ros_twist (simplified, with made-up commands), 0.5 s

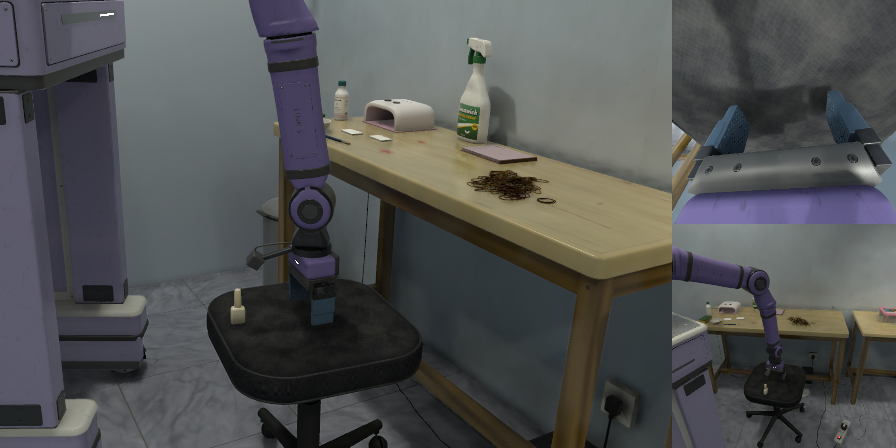R 761 -239 425, 1 0 -100, -36 93 0, 94. Camera 716 -1329 952, 7 94 -32, 100 -6 4

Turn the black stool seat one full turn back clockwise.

twist: {linear: {x: 0.001, y: 0.001, z: -0.001}, angular: {x: 0.02, y: 0.00, z: -2.00}}
gripper: {position: 0.094}
